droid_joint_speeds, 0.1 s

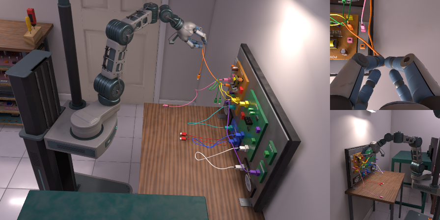R joints -67 4 9 80 44 36 -45, 525 504 431, 76 27 -59, 16 80 58, 20, tips 0 -14 159, 11 0 158, 0 26 158, -25 0 157. Torso joints 581. Base. Camera 527 -918 1068, -9 78 -62, 98 18 9

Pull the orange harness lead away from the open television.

[-0.08, 0.05, -0.12, 0.06, 0.30, 0.24, -0.09, 0.90, 0.000, 0.000, 0.000, 0.000, 0.000, 0.000, 0.000, 0.000, 0.000, 0.000, 0.000, 0.000, 0.000, 0.000, 0.000, 0.00]
